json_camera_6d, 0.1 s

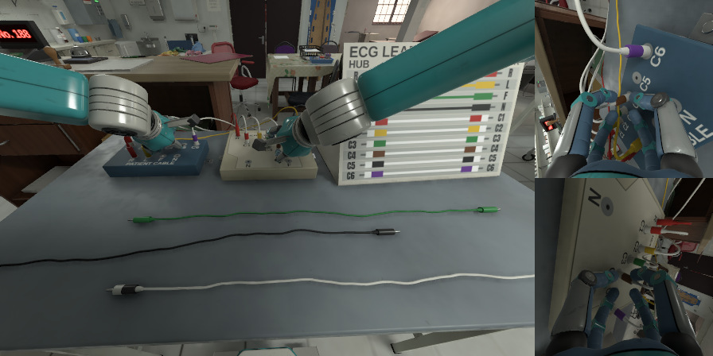R 37 -83 448, -27 2 96, 46 -88 14, 26, tips 0 -19 123, 21 0 123, 0 21 123, -19 0 123. L -267 -103 472, -23 0 97, 84 51 20, 27, tips 0 19 123, 21 0 123, 0 -21 123, -19 0 123. Base. Head -2 41. Camera 1149, 0 -75 -66
{"right": {"position": [0.037, -0.083, 0.448], "rotation": [-0.849, -0.478, -0.227, 0.457, -0.878, 0.141], "gripper": 0.026, "thumb": [0.000, -0.019, 0.123], "index": [0.021, 0.000, 0.123], "middle": [0.000, 0.021, 0.123], "ring": [-0.019, 0.000, 0.123]}, "left": {"position": [-0.267, -0.103, 0.472], "rotation": [0.495, -0.861, 0.118, 0.836, 0.509, 0.203], "gripper": 0.027, "thumb": [0.000, 0.019, 0.123], "index": [0.021, 0.000, 0.123], "middle": [0.000, -0.021, 0.123], "ring": [-0.019, 0.000, 0.123]}, "base": [0.000, 0.000, 0.000], "head": [-0.042, 0.722]}

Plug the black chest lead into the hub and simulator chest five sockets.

{"right": {"position": [0.044, -0.088, 0.419], "rotation": [-0.848, -0.478, -0.228, 0.456, -0.878, 0.141], "gripper": 0.030, "thumb": [0.000, -0.022, 0.123], "index": [0.022, 0.000, 0.123], "middle": [0.000, 0.021, 0.123], "ring": [-0.021, 0.000, 0.123]}, "left": {"position": [-0.261, -0.109, 0.443], "rotation": [0.495, -0.861, 0.118, 0.836, 0.509, 0.204], "gripper": 0.029, "thumb": [0.000, 0.021, 0.123], "index": [0.022, 0.000, 0.123], "middle": [0.000, -0.022, 0.123], "ring": [-0.022, 0.000, 0.123]}, "base": [0.000, 0.000, 0.000], "head": [-0.040, 0.721]}
